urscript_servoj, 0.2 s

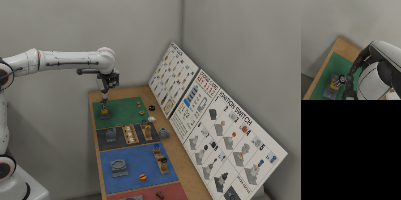R joints 13 7 96 18 73 -96, 619 6 105, 3 3 -100, 67 74 4, 10, tips 24 44 154, 26 86 157, 9 63 92, -14 60 82, -31 59 74. Torso joints 329. Base. Camera -207 -997 800, 66 57 -49, 64 -76 -1
servoj([0.2351, 0.1237, 1.6694, 0.3227, 1.2768, -1.6776])
rq_move(236)
set_thumb([0.024, 0.044, 0.154])
set_index([0.026, 0.086, 0.157])
set_middle([0.009, 0.063, 0.092])
set_ring([-0.014, 0.060, 0.082])
set_little([-0.031, 0.059, 0.074])
set_torso([0.329])
set_base([0.000, 0.000, 0.0000])

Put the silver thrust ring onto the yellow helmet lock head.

servoj([0.2357, 0.1308, 1.6617, 0.3170, 1.2874, -1.6765])
rq_move(255)
set_thumb([0.025, 0.047, 0.153])
set_index([0.026, 0.083, 0.155])
set_middle([0.009, 0.064, 0.092])
set_little([-0.030, 0.058, 0.074])
